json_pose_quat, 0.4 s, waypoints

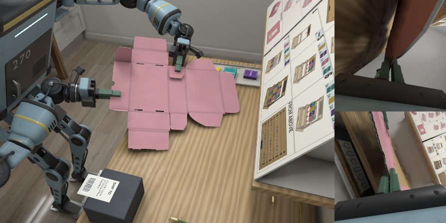R 455 -48 86, 92 36 -19, 27 -20 94, 3. L 622 142 85, 12 -97 -20, 24 -17 96, 6. Base. Camera 838 -690 682, -22 69 -69, 96 27 -3
{"right": {"position": [0.455, -0.048, 0.086], "rotation": [0.280, 0.522, 0.566, 0.573], "gripper": 0.003}, "left": {"position": [0.622, 0.142, 0.085], "rotation": [0.631, 0.765, 0.129, -0.030], "gripper": 0.006}, "base": [0.000, 0.000, 0.000]}

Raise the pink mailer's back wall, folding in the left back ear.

{"right": {"position": [0.458, -0.050, 0.086], "rotation": [0.230, 0.557, 0.632, 0.487], "gripper": 0.000}, "left": {"position": [0.627, 0.132, 0.089], "rotation": [0.623, 0.780, -0.017, 0.054], "gripper": 0.000}}
